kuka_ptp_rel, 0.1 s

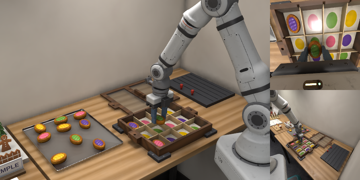R joints 54 26 126 0 28 13, 303 -339 73, 1 0 -100, -93 -38 0, 44. Torso joints 540. Base. Camera 763 860 869, -25 -85 -46, -96 28 1

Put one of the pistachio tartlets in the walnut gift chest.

PTP_REL {A1 0.03, A2 0.42, A3 0.04, A4 0.03, A5 -0.45, A6 0.18}
GRIP(42.6)
